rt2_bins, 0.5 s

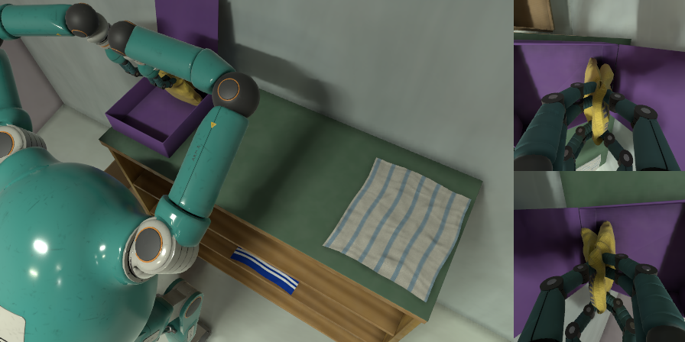R 501 96 1003, 47 10 -88, -88 -1 -47, 5, tips 0 -11 144, 12 10 145, -12 11 145. L 501 180 1004, 47 -11 -88, 88 0 47, 5, tips 0 11 145, 12 -11 146, -12 -11 146. Base. Camera -45 -585 1758, 44 34 -83, 54 -84 -6

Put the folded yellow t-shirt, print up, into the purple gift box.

0 125 128 118 128 128 128 255 128 128 128 128 128 128 128 128 128 125 128 118 128 130 128 255 128 128 128 128 128 128 128 128 128 128 128 128
